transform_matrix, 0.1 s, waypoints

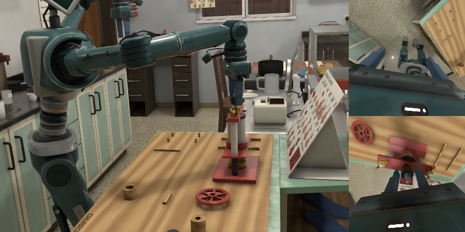R 491 -484 1127, 1 0 -100, 16 99 0, 41. L 316 157 1295, 0 0 -100, 0 -100 0, 110. Base. Camera -119 -1615 1442, 33 91 -27, 93 -35 -6
right matrix: -0.987 0.158 0.006 0.491 0.158 0.987 0.003 -0.484 -0.006 0.004 -1.000 1.127; gripper: 0.041
left matrix: 1.000 0.002 0.000 0.316 0.002 -1.000 -0.002 0.157 0.000 0.002 -1.000 1.295; gripper: 0.110
base: 0.000 0.000 0.000

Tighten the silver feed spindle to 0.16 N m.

right matrix: -0.951 -0.308 0.007 0.491 -0.308 0.951 -0.003 -0.484 -0.006 -0.005 -1.000 1.127
left matrix: 1.000 0.002 0.000 0.316 0.002 -1.000 -0.002 0.157 0.000 0.002 -1.000 1.294
